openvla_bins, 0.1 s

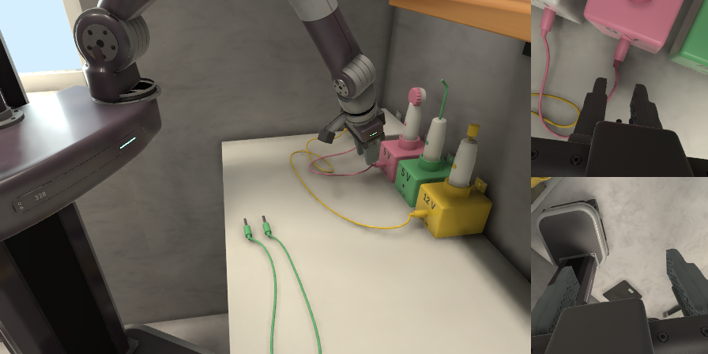R -296 138 210, 4 85 52, -38 50 -78, 94. L 235 -54 829, 33 59 74, 33 66 -68, 28. Base. Camera 477, -4 -85 -52

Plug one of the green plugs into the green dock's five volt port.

128 128 128 128 128 128 255 117 132 121 125 119 117 75 128 128 128
